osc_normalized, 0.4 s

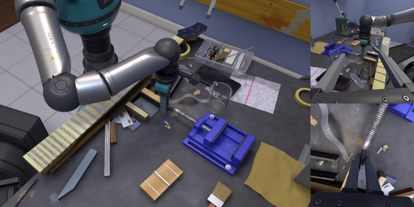R 364 -83 22, 0 0 -100, 26 -97 0, 12. L 299 173 215, 29 -94 -17, -93 -31 18, 80. Camera 664 -551 719, -37 51 -77, 81 58 0

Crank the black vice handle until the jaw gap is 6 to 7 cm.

[0.001, -0.027, 0.124, -0.002, -0.002, 0.162, 0.77, 0.000, 0.000, 0.000, 0.000, 0.000, 0.000, -1.00]
